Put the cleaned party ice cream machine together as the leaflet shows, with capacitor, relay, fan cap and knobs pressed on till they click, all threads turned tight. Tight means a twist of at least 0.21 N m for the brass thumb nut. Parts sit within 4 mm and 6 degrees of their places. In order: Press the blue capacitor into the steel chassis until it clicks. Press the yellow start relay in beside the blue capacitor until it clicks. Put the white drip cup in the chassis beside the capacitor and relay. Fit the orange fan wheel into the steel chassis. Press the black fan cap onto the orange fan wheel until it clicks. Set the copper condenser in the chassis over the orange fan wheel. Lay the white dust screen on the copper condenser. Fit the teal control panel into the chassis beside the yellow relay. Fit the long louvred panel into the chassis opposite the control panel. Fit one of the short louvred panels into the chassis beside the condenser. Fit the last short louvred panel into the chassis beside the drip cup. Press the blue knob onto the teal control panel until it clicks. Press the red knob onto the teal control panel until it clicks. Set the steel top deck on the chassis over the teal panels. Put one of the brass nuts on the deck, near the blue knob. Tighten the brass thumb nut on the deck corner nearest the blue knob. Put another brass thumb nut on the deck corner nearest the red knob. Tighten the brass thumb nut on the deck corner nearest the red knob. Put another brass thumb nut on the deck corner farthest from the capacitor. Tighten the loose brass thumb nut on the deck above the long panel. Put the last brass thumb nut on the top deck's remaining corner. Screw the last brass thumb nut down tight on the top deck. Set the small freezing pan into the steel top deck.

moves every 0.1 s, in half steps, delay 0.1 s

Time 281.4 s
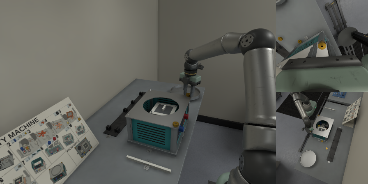C526 R568625480500600500579500439034e600538400

R503502501500390500500
R499500498500390500500e532516510
R500500500500390500500
R501500502500392500500
R497500499499390498500e531522511
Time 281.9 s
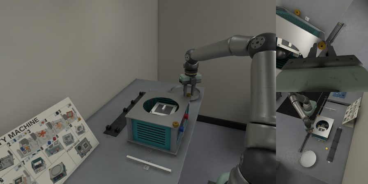C526 R568626480500600500592500539034e608542402

R500500500500390500500
R502500499500392500500
R500500500500392500500e531526511
R500502500500390500500
R501502502500390500500e530530514
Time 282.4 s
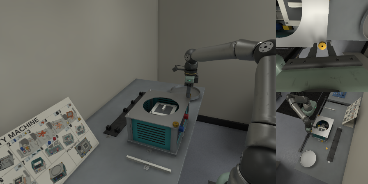C526 R568626480500600500512500599034e617549405

R497500499500390500500
R500500500500392500500e527530513
R500500500500390500500
R500500500500390500500
R500500500500390500500e522534511
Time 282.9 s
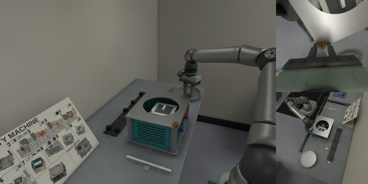C526 R568625480500600500419500559034e623557409

R500502500500392500500
R500502500500392500500e520534512
R499500498500398500500
R500500500500436500500
hold
